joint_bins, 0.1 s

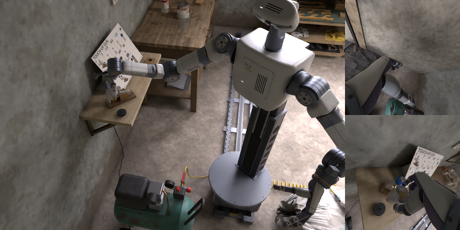R joints 39 39 4 73 -9 -108 68, 529 -635 208, 0 0 -100, -17 -99 0, 37, tips 15 11 124, 15 81 126, 6 45 63, -10 43 56, -22 41 51. L joints -4 55 33 125 -118 82 -73, 493 411 352, 61 -64 -47, -45 -76 46, 96, tips 15 12 123, 21 -106 124, 4 -106 125, -13 -107 122, -28 -104 102. Torso joints 813. Base. Camera 984 483 1215, -42 -53 -74, -76 65 -3

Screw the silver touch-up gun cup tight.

114 134 136 141 148 144 100 106 128 128 128 128 128 128 128 129 129 128 127 132 129 127 131 128 128 128 128 128 128 128 255 128 128 128 128 128 128 128 128 128 128 128 128 128 128 128 128 128 128 128
